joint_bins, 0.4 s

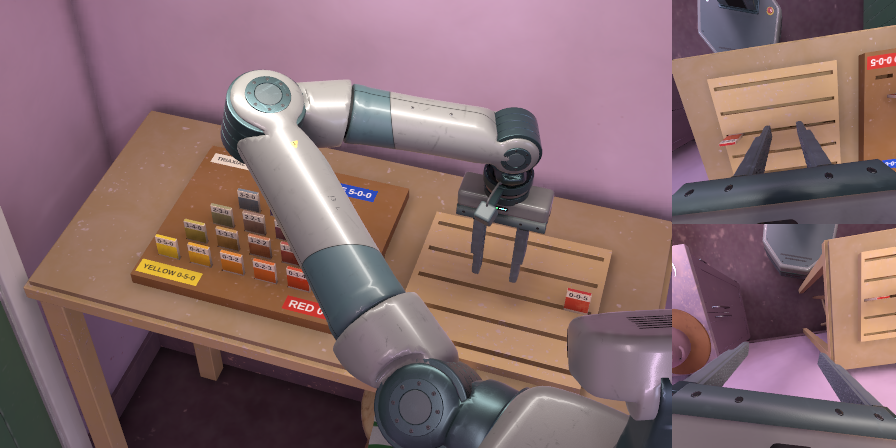R joints 103 11 -85 70 -81 102 -120, 681 -21 241, 0 0 -100, 0 100 0, 128. L joints -49 116 48 126 101 -77 72, 462 366 118, -1 1 -100, -29 96 1, 46. Torso joints 634. Base. Camera -500 -86 1316, 54 43 -72, 59 -81 -3

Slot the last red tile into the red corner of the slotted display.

128 128 128 128 128 128 128 255 119 181 125 109 142 158 147 92 128 128 128 128
